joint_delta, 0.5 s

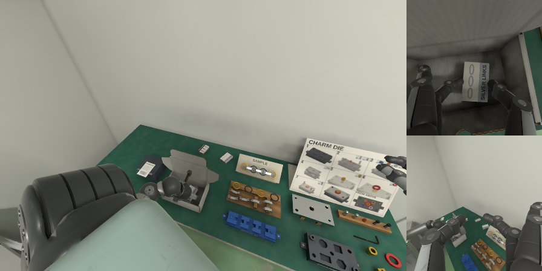R joints 30 44 -2 119 -61 20 164, 525 -108 1391, 27 96 -7, 95 -28 -11, 32, tips 0 -26 145, 23 101 131, 0 24 146, -23 101 131. L joints -29 7 26 119 -44 -61 129, 363 377 894, 42 8 -90, 17 -99 -1, 44, tips 0 35 145, 23 -86 142, 0 -27 147, -23 -86 142. Torso joints 922. Base. Camera 116 54 1655, 55 49 -67, 67 -75 0

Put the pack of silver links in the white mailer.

R500500499499500500500501t500500500i500502499m500500500r500502499 L485509469478583524446485t500489498i500498498m500517496r500498498 B500500500
